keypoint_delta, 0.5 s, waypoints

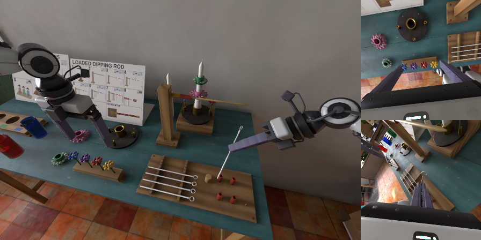R 175 400 293, -69 71 16, 71 60 36, 3. L -303 383 318, 0 100 0, 98 0 -22, 128. Base. Camera 553, 0 68 73, 100 0 0

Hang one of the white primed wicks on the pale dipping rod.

R574476537509512491488487509 L500500500500500500500500500 B500500500
